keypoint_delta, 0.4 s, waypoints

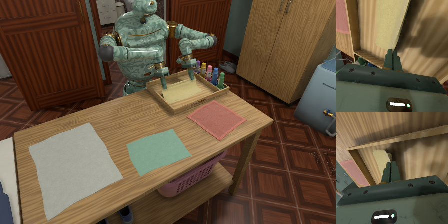R -17 730 1110, 22 91 -36, -49 42 77, 2. L 161 728 1216, 23 90 -36, -48 43 76, 2. Base. Camera 795, 0 64 77, 100 0 0

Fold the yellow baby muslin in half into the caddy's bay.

R483516527502498499506495491 L482517527508495490503498497 B500500500
